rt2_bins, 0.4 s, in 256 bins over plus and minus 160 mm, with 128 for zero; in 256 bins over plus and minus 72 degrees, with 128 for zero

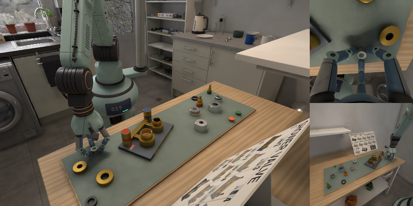R 407 -192 30, 0 0 -100, -42 -91 0, 30, tips 0 -22 147, 20 11 147, -20 12 147. Base. Camera 901 -203 469, -77 39 -51, 46 89 -2

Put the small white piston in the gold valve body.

0 128 128 128 128 128 128 245 128 134 128 122 125 128 133 125 128 128 128 128
